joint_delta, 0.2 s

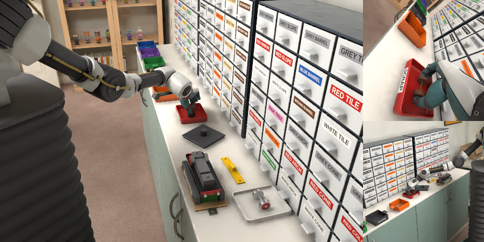R joints 42 -8 38 17 -35 -53, 677 -105 25, 31 -12 -94, 74 65 16, 49, tips 15 10 124, 24 74 126, 7 74 125, -10 43 56, -22 42 51. Torso joints 432. Base. Camera -227 -864 646, 65 58 -49, 66 -75 -2

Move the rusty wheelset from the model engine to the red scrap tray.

R499500502501499500502t500498500i500502500m500502500r500500500l500500500 B500500500
